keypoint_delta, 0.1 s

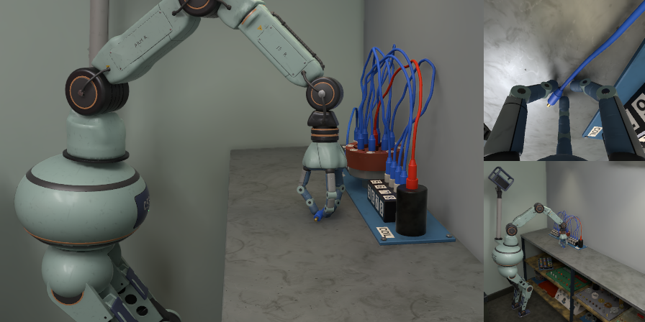R 161 416 1144, -4 99 -13, 93 -1 -36, 24, tips 0 -20 147, 17 9 145, -18 10 147. Base. Camera 432, -1 25 97, 100 5 0

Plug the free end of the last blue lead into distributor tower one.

R500503499505499498492500503t500505500i498499502m504498500 B500500500
